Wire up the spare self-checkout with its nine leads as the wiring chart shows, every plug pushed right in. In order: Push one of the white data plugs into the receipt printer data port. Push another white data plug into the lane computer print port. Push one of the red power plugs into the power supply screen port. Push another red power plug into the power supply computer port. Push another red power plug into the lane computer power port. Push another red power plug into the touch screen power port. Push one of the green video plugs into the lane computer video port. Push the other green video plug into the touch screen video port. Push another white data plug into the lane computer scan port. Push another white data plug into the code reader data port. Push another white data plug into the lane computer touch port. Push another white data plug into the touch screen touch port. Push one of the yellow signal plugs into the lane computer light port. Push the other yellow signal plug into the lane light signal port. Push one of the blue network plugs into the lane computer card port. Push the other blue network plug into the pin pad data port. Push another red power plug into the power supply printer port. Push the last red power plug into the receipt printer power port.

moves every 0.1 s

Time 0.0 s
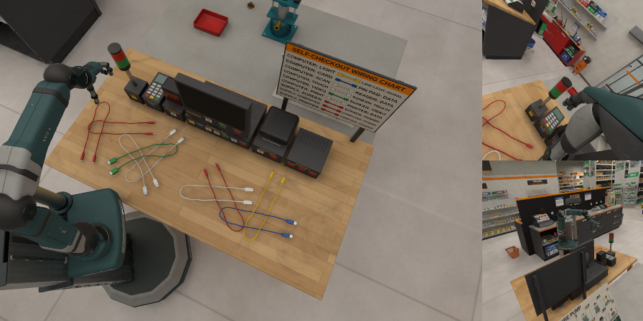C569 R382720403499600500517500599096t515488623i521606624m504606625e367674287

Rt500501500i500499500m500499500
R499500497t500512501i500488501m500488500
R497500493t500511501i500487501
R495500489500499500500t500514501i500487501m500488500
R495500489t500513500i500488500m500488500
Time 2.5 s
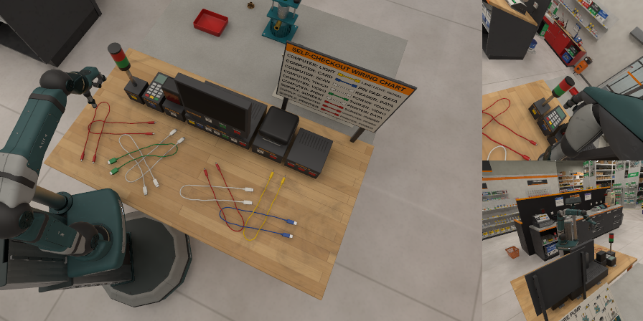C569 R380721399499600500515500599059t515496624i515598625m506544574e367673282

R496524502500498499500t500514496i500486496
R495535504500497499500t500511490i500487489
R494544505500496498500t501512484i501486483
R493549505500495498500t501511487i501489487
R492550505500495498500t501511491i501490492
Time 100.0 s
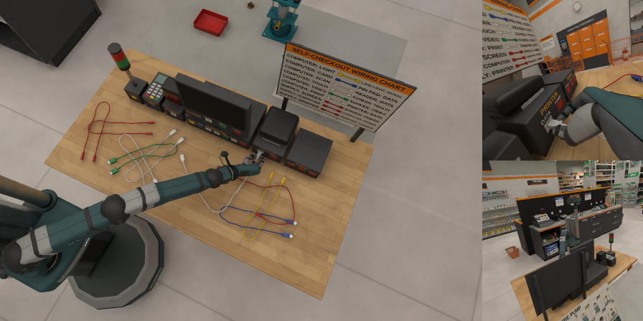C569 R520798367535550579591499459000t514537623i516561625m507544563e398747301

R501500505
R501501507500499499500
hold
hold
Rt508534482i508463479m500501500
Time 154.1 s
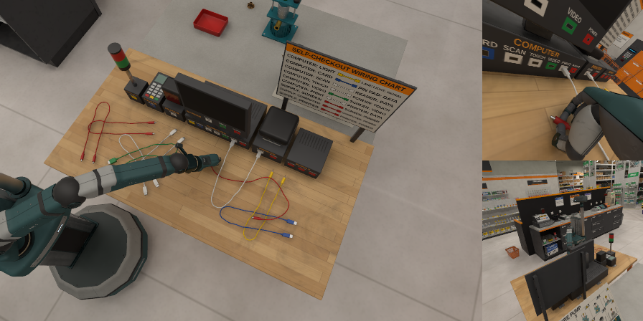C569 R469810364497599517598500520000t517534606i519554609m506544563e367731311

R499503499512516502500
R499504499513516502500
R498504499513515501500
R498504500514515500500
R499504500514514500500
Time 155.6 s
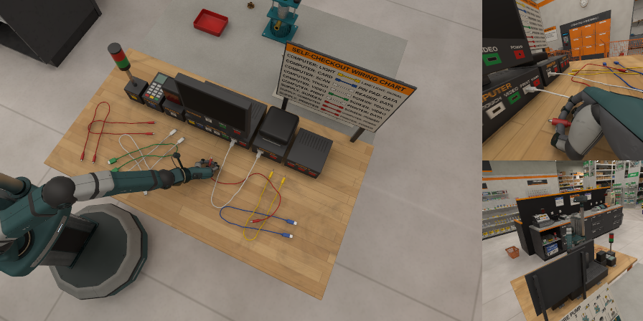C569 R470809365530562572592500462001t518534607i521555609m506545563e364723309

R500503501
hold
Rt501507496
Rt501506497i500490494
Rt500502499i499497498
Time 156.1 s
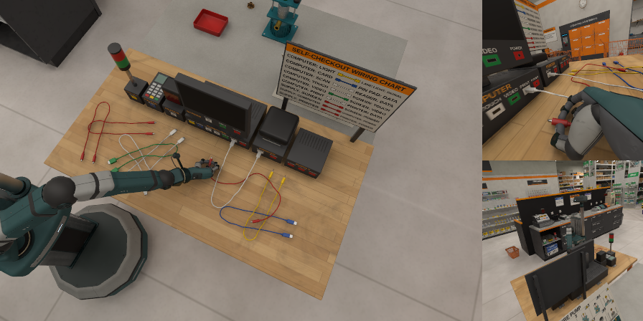C569 R470809365531562572592500461001t518533607i522554609m506545563e364723309

Rt500499500i500501500
Rt500497500i499503500
Rt500495500i500504500
hold
hold
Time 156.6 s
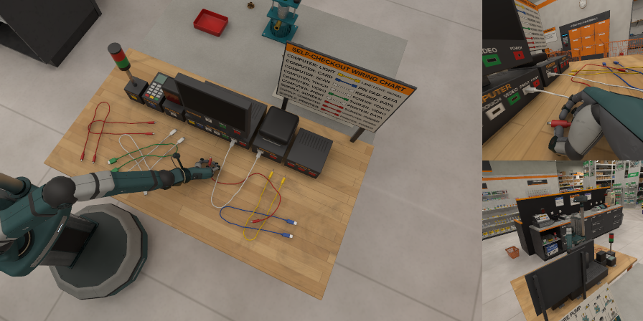C569 R470809365531562572592499461008t518529607i521559609m506545563e365723309

Rt500501500
hold
hold
hold
hold
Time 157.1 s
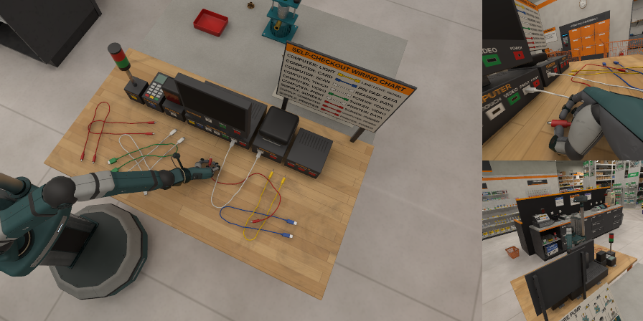C569 R470809365531562572592499461007t518530607i521559609m506545563e365723309

hold
Rt499506499i498493498m500498512
hold
hold
Rt500503498i500496497m500501504
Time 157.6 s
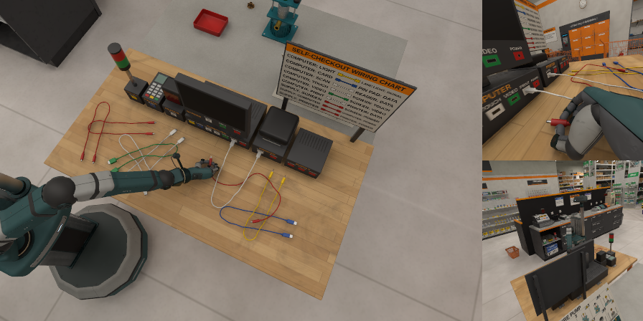C569 R470809365531562572592499461001t517533607i518556609m506542571e364723309

Rt501510495i502490494m500501500
Rt502516491i503484489m500501498
Rt503518490i504483488m500500497
Rm500500497
Ri503484490m500500497
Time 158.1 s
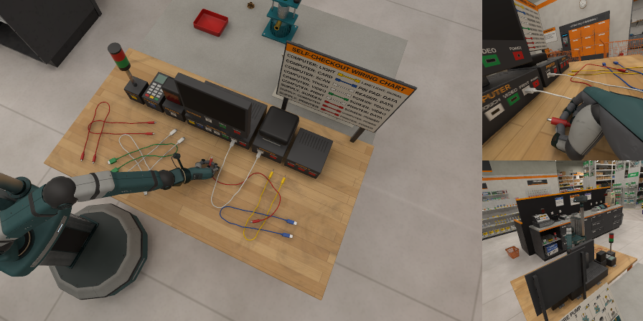C569 R470809365531562572592499461000t517534607i519554607m506543568e365723309

Rm500500497
R499498502m500500497
R499489501
R497475501503501499500m500501498
R493464500508502496500t502514492i503487492m500501498
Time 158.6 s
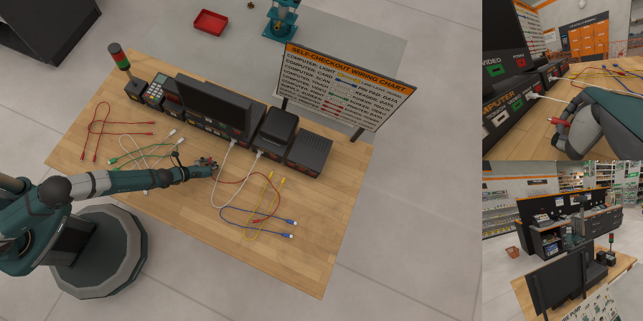C569 R469803365532560574592500461000t518534607i519554608m506543564e363720309

R489460500512503493500t501510495i502491495
R487462500515504492500m500501498
R486465500517504491500t501511494i502489494
R486466501518503491500t502513493i501488493
R486466501518502491500t502515491i501486491
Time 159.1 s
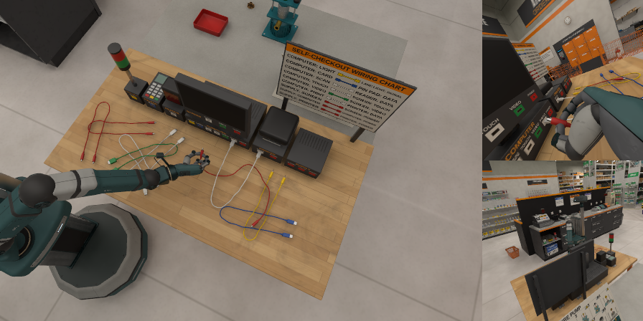C569 R463783366543532584589498455001t517534607i519554608m506545562e357709307

R486466501518501491500t502517490i503485491
R485465500519501491500t503518489i504484490
R486464501519500492500
R486462501519499492500
R486457501519498491500t502518489
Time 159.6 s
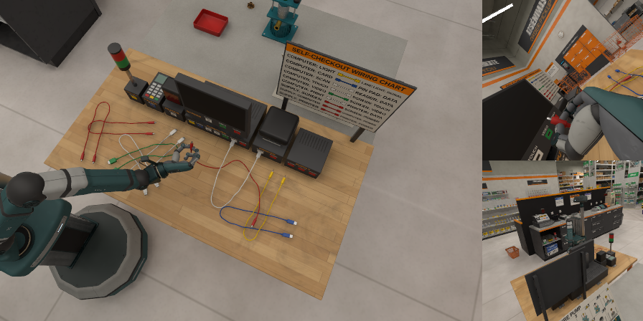C569 R456762366546496589589500454001t518534607i519554608m506545562e352704307

R486453501518498492500
R486449501517497492500
R487447500515497493500t502516490i503485490
R489446500513497494500t502514492i503487492m500501500
R491445500511497495500t502513493i503488493
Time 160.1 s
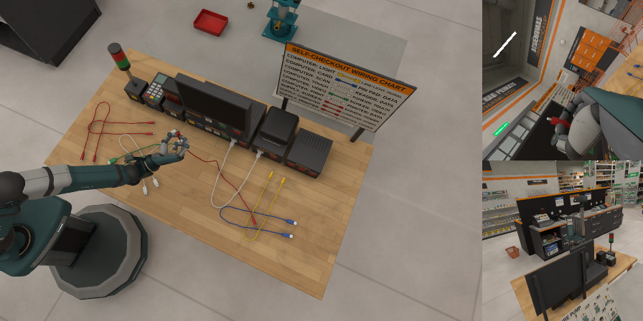C569 R449734366540467586591501459001t518534607i519554608m506545562e345696304

R491444500510497495500t501511494i502490494
R492444500508498496500t501510495i502491495
R494443500506498497500t501509495
R495443500504498498500i501492495
R495444500504499498500
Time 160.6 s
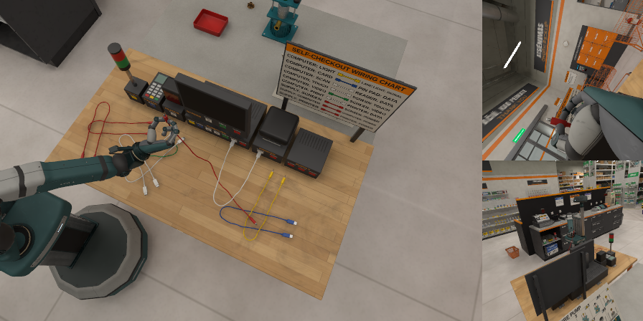C569 R446704366534455583592501462001t518534607i519554608m506545562e335687300

R495443500503499498500
R496443500503499499500
R496443499503499499500
R495443499504499499500
R495443499504499498500
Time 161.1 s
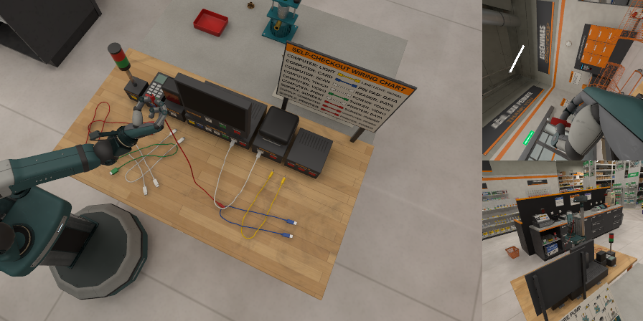C569 R443675366531449580593501465001t518534607i519554608m506545562e326682296

R495443499503499498500
R496444499503499499500i502491495
R496442499504498499500i502491496
R496444499504499499500t501510495i502491495
R496447499503499498500
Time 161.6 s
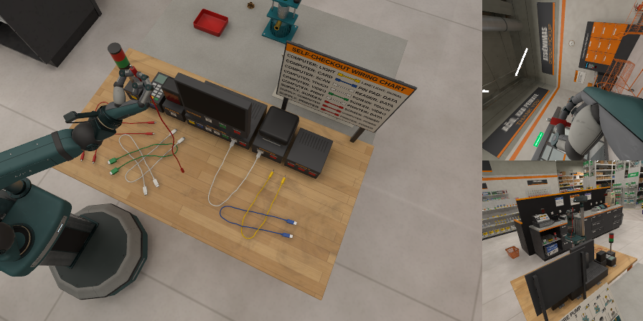C569 R441645366527444578594500467001t518534607i520555608m506545562e322680294

R496455499502499498500t502511494i501489494
R497467499502499499500t502513492i501487492
R499480499t502511494i502489494
Rt501509495i502492495
Ri502492496
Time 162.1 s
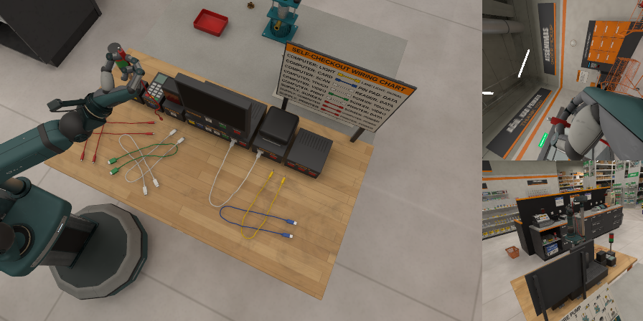C569 R440633365526442577595500468001t518534607i519554608m506545562e323680295

R500500499
hold
hold
hold
hold
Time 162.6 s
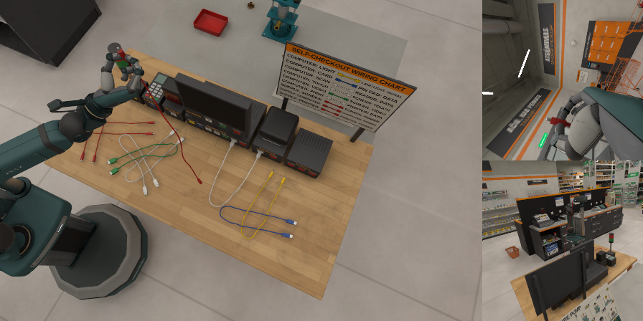C569 R440633365526442577595500468001t518534607i521555608m506546562e323680295

hold
hold
hold
hold
hold
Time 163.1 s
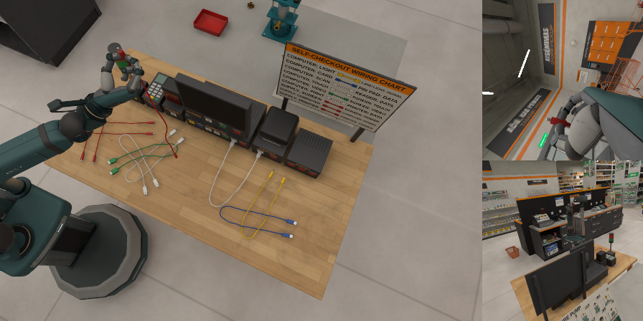C569 R440633365526442577595500468001t518534607i521555608m506545562e323680295

hold
hold
hold
hold
hold
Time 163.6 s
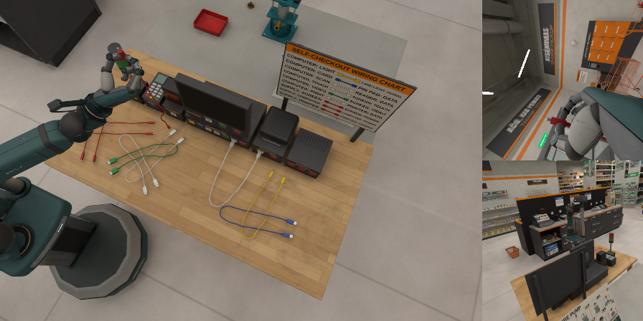C569 R440633365526442577595500468001t518534607i521555608m506546562e323680295

hold
hold
hold
hold
Rt502509496i500491495
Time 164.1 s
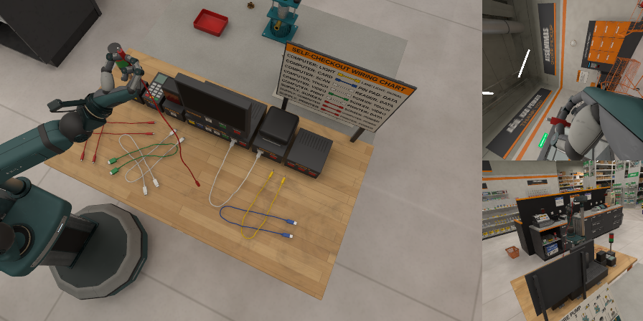C569 R440633365526442577595500468001t518534607i521555608m506546562e323680295

hold
hold
hold
hold
hold
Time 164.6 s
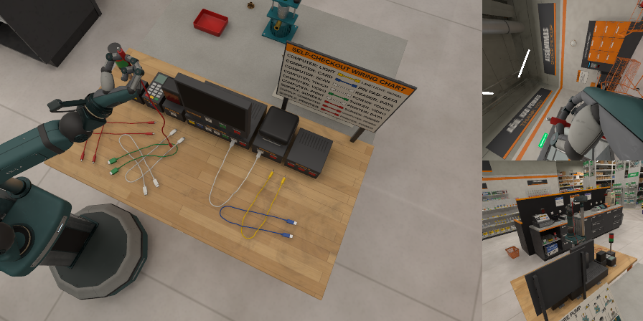C569 R440633365526442577595500468001t519533607i520554608m506546562e323680295

hold
hold
hold
hold
hold
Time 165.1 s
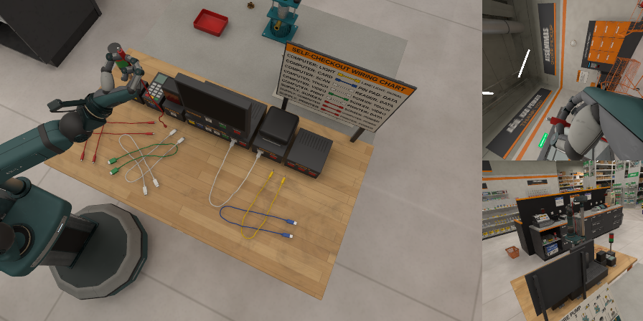C569 R440633365526442577595500468001t519533607i520554608m506545562e323680295

hold
hold
hold
hold
hold
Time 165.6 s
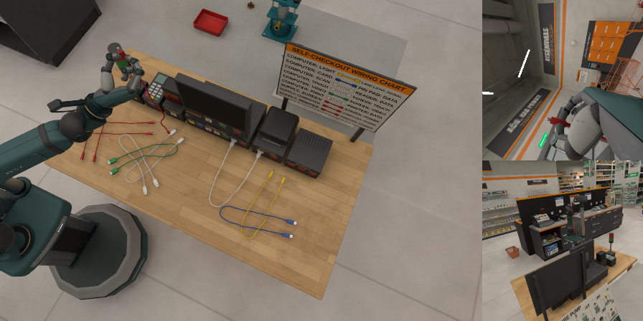C569 R440633365526442577595500468001t519533607i520554608m506546562e323680295

hold
hold
hold
hold
hold
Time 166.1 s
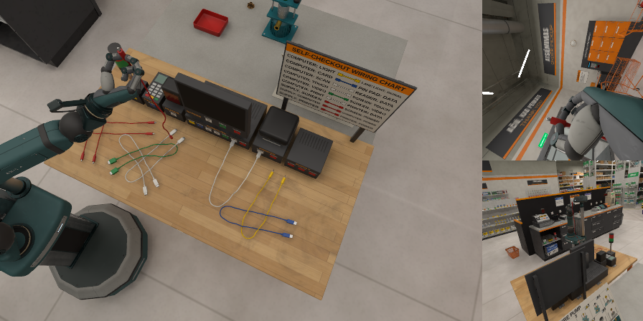C569 R440633365526442577595500468001t519533607i520554608m506545562e323680295

hold
hold
hold
hold
hold
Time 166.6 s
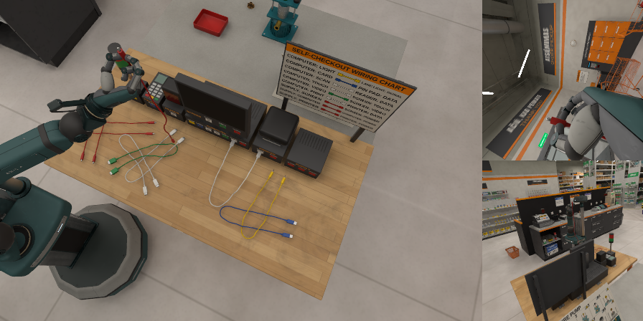C569 R440633365526442577595500468001t519533607i520554608m506545562e323680295

hold
hold
R493501506500498500500
R485503514500496501500
R473505524500494502500
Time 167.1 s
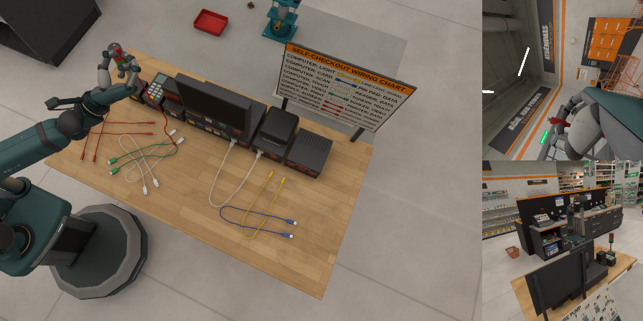C569 R436634369524442578596501471001t519533607i520554608m506546562e321680295

R465506532500492502500
R460507537500490502500t502510495i501490494
R459507539500490502500t502512494i501489493
R459508539499490503500t502513493i502487492
R461507536499490502500t502515491i503486491
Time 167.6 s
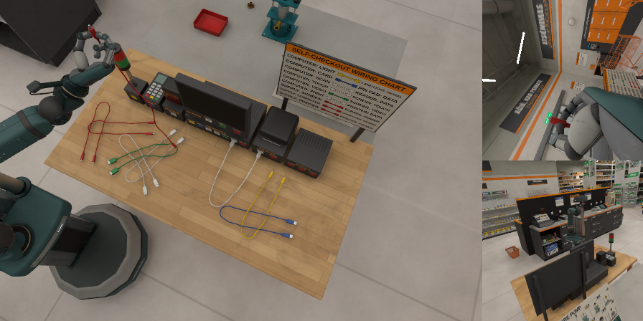C569 R416638387513443581599505488001t519533607i519554608m506546562e313677295

R469505529500492502500t502517491i504485490
R479503521500494501500t502518490i504484489
R489502511
Rt501514493i503487492
R498500501t501510495i502491494
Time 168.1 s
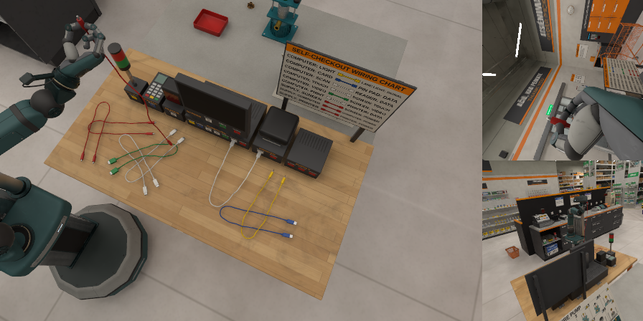C569 R408639394508443582600506495001t519534607i519554608m506546562e311677295

Rt501508496i502492495
hold
hold
hold
hold
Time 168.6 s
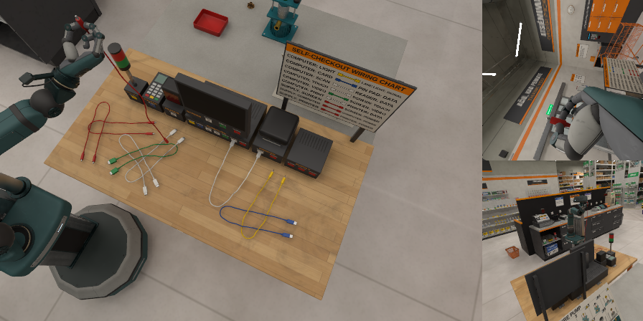C569 R408639394508443582600506495001t519533607i521554608m506546562e311677295

hold
hold
B505500500
B514500500
R502500499 B525500500
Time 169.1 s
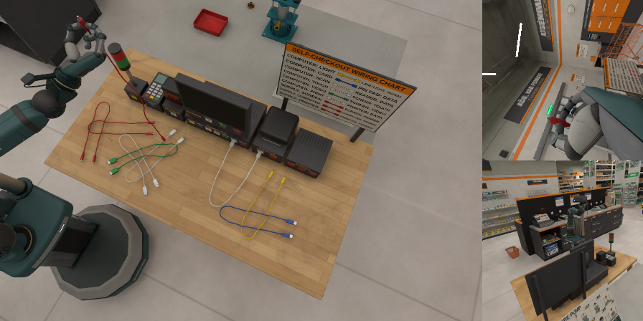C569 R411639393508443582600506495001t519533607i521554608m506546562e313677294

B534500499
B544500499
B552500498
B559500498
B564500498
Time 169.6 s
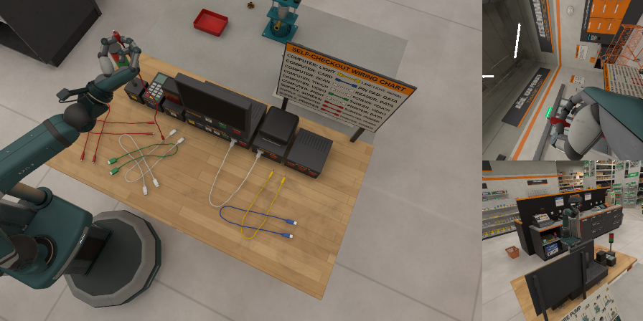C569 R435639382508443582600506494001t519533607i521554608m506546562e334677284

B568500499
B571500499
B573500499
B572500499
B569500499
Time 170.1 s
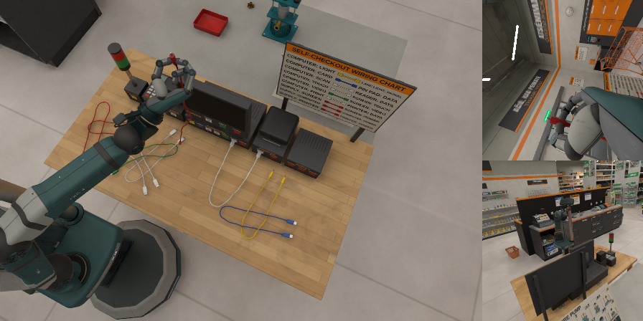C569 R469639366508443582600506494001t519533607i521554608m506546562e367677269

B565500498
B560500498
B554500499
B546500500
B537500500
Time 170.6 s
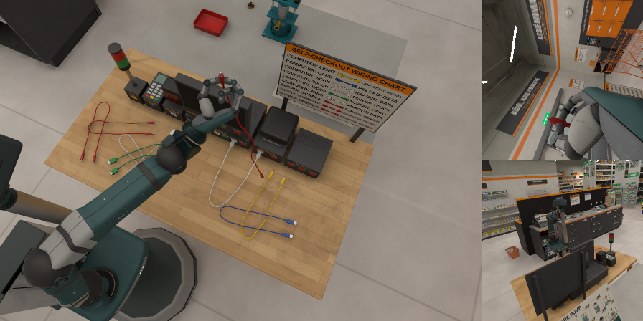C569 R495639354509443582600506494001t519533607i521554608m506546562e394677256

B527500499
B517500499
hold
hold
hold
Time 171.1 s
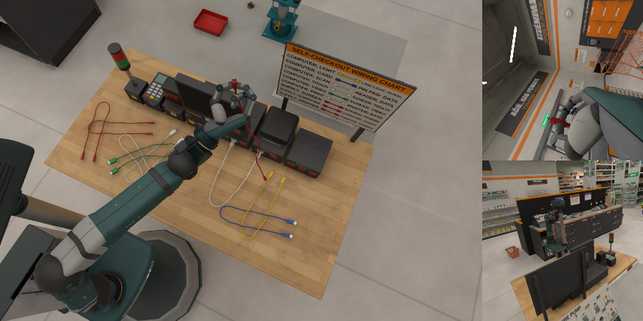C569 R500639351509443582600506493001t519533607i521554608m506546562e401677253

hold
hold
hold
hold
hold
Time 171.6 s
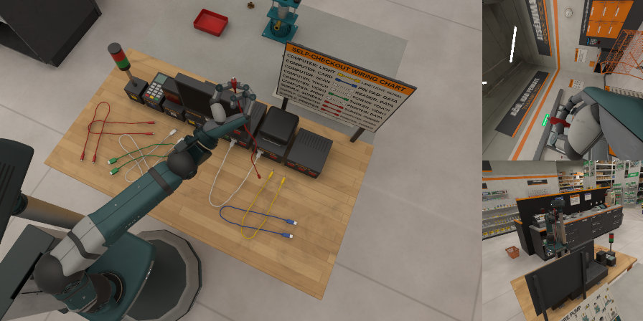C569 R500639351509443582600506494001t519533607i521554608m506546562e401677253

hold
hold
Ri500490494
R496500502500499500500
R489502506500498501500
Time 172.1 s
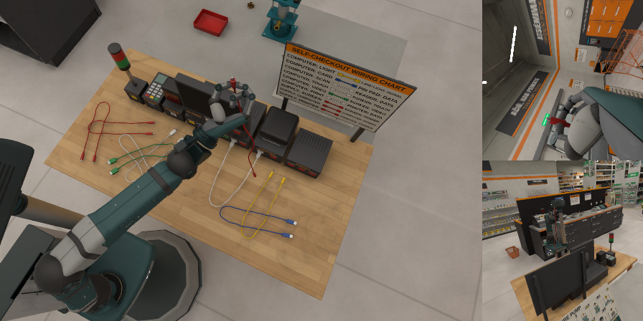C569 R499639352508443582600506494002t519533607i521554608m506546562e401677253

R477504512500495501500
R465505519500493502500
R457506524499491502500
R452507526499490502500t501510495i499490493
R451508527499489502500t501511494i500488492
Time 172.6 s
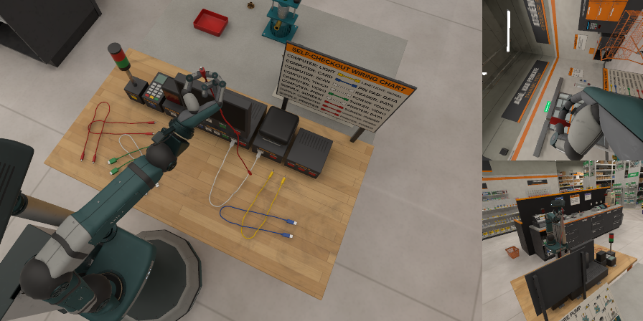C569 R479643362499444583599510508002t519533607i523554608m506546562e395675250

R452508527499489503500t502513493i500487491
R458507524499491502500t502515492i500485490
R468504518499493501500t503517491i503485490
R480503511499496501500t502518490i504484489
R490501506t502515492i503487491
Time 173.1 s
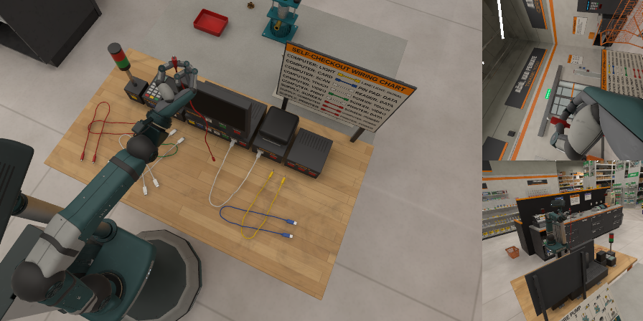C569 R463645371490445583597513520001t519533607i519554608m506546562e392675249

R496500502500499500500t501510495i502490494
Rt501508496i502492495
hold
Ri501491495
hold
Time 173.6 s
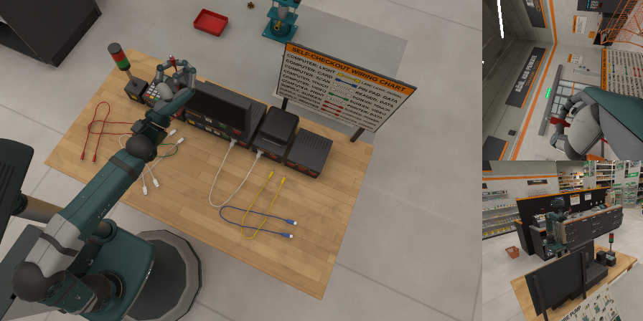C569 R463645371490444583597513521002t519533607i522554608m506546562e392675249

hold
Ri498490494
R500501499
R501508497
R503517493500501500500i501492495
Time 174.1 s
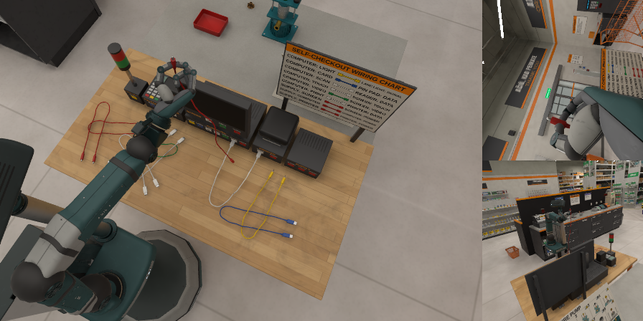C569 R463647370490444583597513520002t519533607i519554608m506546562e392675249

R506529486500502500500
R510536479501503501500
R515535472502504501500t501510495i502491494
R520530467502505502500t501512494i502489493
R523525463503506503500t502513493i503488492
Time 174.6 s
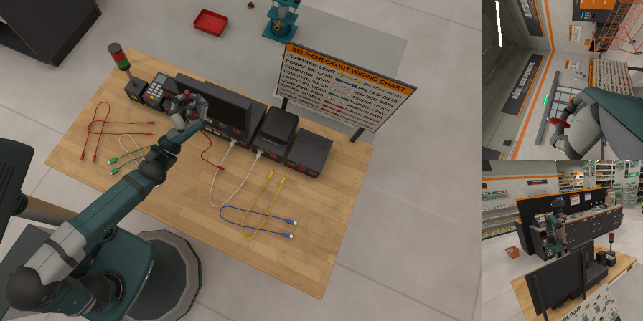C569 R470664357497442582598515514001t519533607i520554608m506546562e390674245

R525521460503507503500t502515492i503486491
R526520460503507503500t502517491i502485490
R526520460504507503500t502518490i504484489
R525523461504507503500
R525527463503507503500
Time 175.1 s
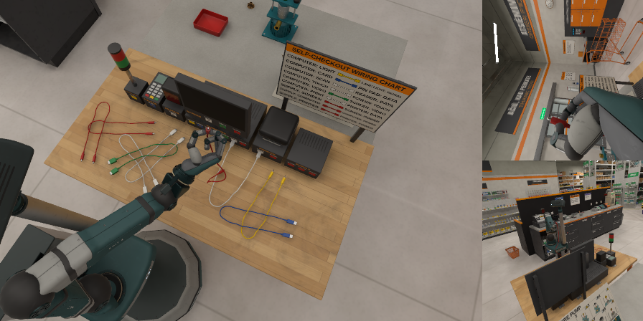C569 R483675338510438578598520503001t519534607i519554608m506546562e389674241

R523533466503506503500
R520538469503506503500
R518541473503505502500
R516543476503504502500
R516545478503504503500
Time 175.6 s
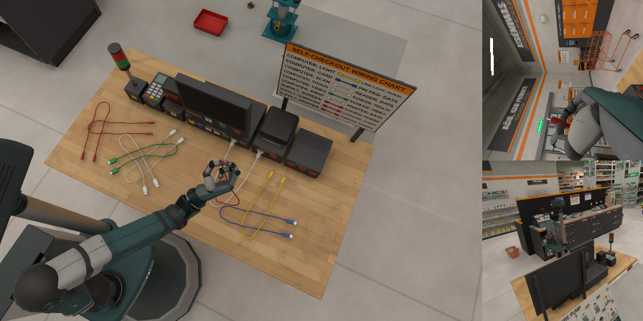C569 R492695324520435573597524495001t519534607i519554608m506546562e394674245

R515545478502504503500
R515544477502504503500t501516491i503485490
R514544478503504503500t501514493i503487492
R514544478503504502500t501513493i503488492
R513541480502504502500t501508496i502491495
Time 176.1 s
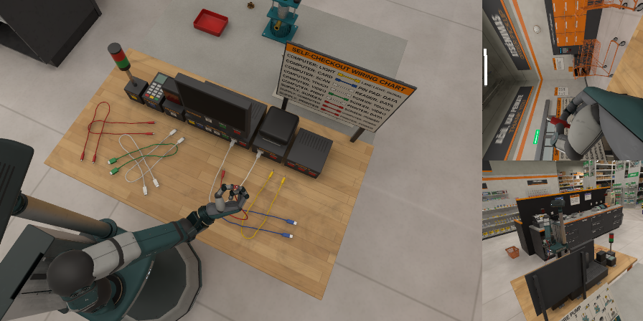C569 R500718313528433569595529490001t519533607i519554608m506546562e408678252

R510532484502503502500
R507521488
R504511494501501501500i499490494
hold
R500500499
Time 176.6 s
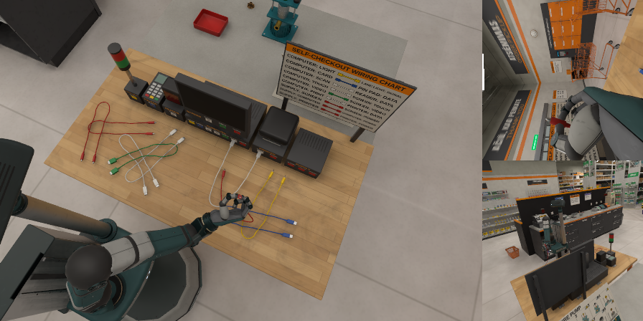C569 R502726309530433567594531488001t518533608i521554608m506546562e415682255

hold
hold
hold
hold
R501500499
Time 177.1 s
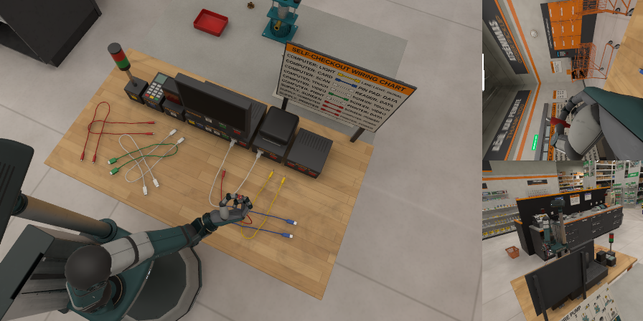C569 R502726309531433567594531488001t518533607i520554608m506546562e415681255

hold
hold
hold
hold
R504503504497501501500
R509507508493501502500
